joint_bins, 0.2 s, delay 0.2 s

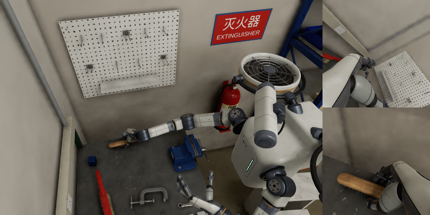R joints 59 30 -48 50 12 -72 113, 642 -381 36, 47 2 -88, 5 -100 0, 40, tips 15 19 125, 21 74 125, 4 74 125, -12 75 122, -27 76 109. L joints 31 24 16 124 91 -71 79, 397 101 409, -11 -98 17, -99 12 3, 96, tips 15 12 123, 21 -106 124, 4 -106 125, -13 -107 122, -28 -104 102. Torso joints 526. Camera 609 445 1168, -16 -68 -72, -97 23 0

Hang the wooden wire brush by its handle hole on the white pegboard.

128 128 128 128 128 128 128 68 128 131 128 128 125 128 128 125 128 128 126 128 128 125 128 128 128 128 128 128 128 128 255 128 128 128 128 128 128 128 128 128 128 128 128 128 128 128 128
